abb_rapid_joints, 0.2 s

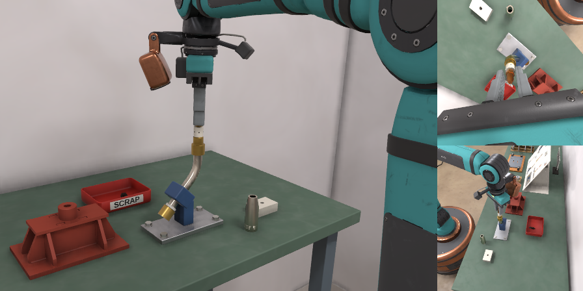R joints 11 -2 95 0 86 -68, 632 -112 1024, 0 0 -100, -83 55 0, 22. Camera -84 340 1222, 78 -55 -29, -56 -82 3
MoveAbsJ [11.1,-1.6,94.9,0.0,86.4,-67.5], vmax, fine, tool0;
g_MoveTo 21.7;

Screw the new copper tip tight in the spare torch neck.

MoveAbsJ [11.1,-1.6,94.9,0.1,86.5,-73.0], vmax, fine, tool0;
